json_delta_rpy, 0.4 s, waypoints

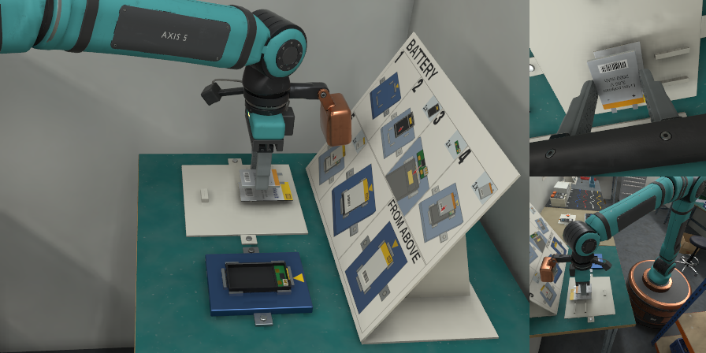R 768 89 54, 0 0 -100, 39 92 0, 47. Camera 212 -779 716, 46 70 -54, 86 -50 7

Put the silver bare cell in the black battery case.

{"arm": {"position": {"x": -85.9, "y": -135.2, "z": 0.0}, "rotation": {"roll": -0.1, "pitch": 0.1, "yaw": 0.0}, "grip": 0.40}}
